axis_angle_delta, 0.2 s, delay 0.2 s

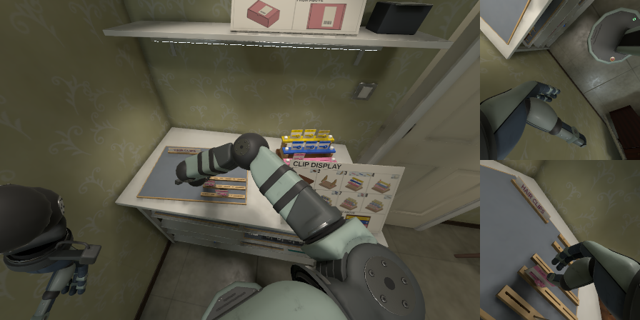R 608 -92 103, 11 -6 -99, 86 -49 13, 14, tips 13 26 104, 20 53 105, 5 53 105, -8 34 55. L 265 250 337, -71 44 -55, -62 0 79, 81, tips 13 10 103, 18 -89 104, 3 -90 105, -11 -90 102. Base. Head -26 47. Camera 127 -33 718, 61 -30 -73, -43 -90 0

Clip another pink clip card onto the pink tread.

right position: -0.2 -0.3 -1.6; rotation: 0.36 0.93 -0.05 0.5; gripper: 1.5; thumb: 0.0 0.0 0.0; index: 0.0 0.0 0.0; middle: 0.0 0.0 0.0; ring: 0.0 0.0 0.0
left rotation: 0.99 0.16 -0.03 0.1
base: 0.0 0.0 0.0
